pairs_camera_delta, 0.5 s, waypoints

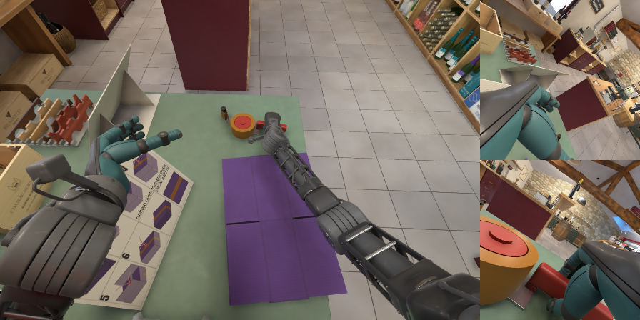R 124 -152 956, 4 10 99, 11 -99 9, 17, tips 18 26 124, 21 59 125, 5 57 125, -12 58 121. L -155 -55 379, 56 -56 61, 81 26 -52, 96, tips 15 12 123, 21 -106 124, 4 -106 125, -13 -107 122. Base. Head -25 58. Camera 754, 0 -53 -85

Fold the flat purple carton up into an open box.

R: position x=+87 y=+14 z=+0 rotation rx=-0.1 ry=+0.1 rz=-1.6 grip=-15 thumb thumb_x=+0 thumb_y=+38 thumb_z=-17 index index_x=-1 index_y=-24 index_z=-11 middle middle_x=+0 middle_y=-12 middle_z=-5 ring ring_x=+0 ring_y=-3 ring_z=-1 | L: position x=+1 y=+1 z=+0 rotation rx=+0.0 ry=+0.1 rz=+0.0 thumb thumb_x=+0 thumb_y=+0 thumb_z=+0 index index_x=+0 index_y=+0 index_z=+0 middle middle_x=+0 middle_y=+0 middle_z=+0 | base forward=+0 left=+0 turn_left=+0.0
